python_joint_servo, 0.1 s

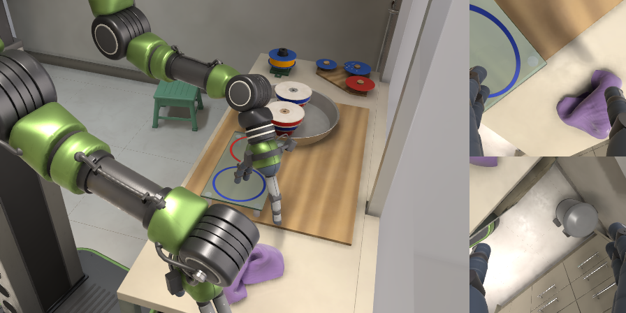R joints -1 41 39 17 -111 26, 645 -184 134, 10 -1 -100, 91 -41 9, 126, tips 0 -75 146, 12 74 147, -12 74 147. L joints -4 8 83 21 -56 146, 573 153 95, -1 -1 -100, 85 -52 0, 126, tips 0 75 146, 12 -74 147, -12 -74 147. Torso joints 828. Base. Camera 868 -524 779, -37 70 -62, 87 49 4
right.servo_j([-0.014, 0.715, 0.682, 0.290, -1.932, 0.455])
right.gripper.move(0.126)
right.move_thumb(0.000, -0.075, 0.146)
right.move_index(0.012, 0.074, 0.147)
right.move_middle(-0.012, 0.074, 0.147)
left.servo_j([-0.069, 0.138, 1.443, 0.374, -0.975, 2.552])
left.gripper.move(0.126)
left.move_thumb(0.000, 0.075, 0.146)
left.move_index(0.012, -0.074, 0.147)
left.move_middle(-0.012, -0.074, 0.147)
torso.move(0.828)
base.move(0.000, 0.000, 0.000)

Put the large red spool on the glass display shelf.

right.servo_j([-0.015, 0.715, 0.681, 0.289, -1.932, 0.455])
left.servo_j([0.079, 0.075, 1.537, 0.401, -1.031, 2.489])
left.move_index(0.012, -0.074, 0.146)
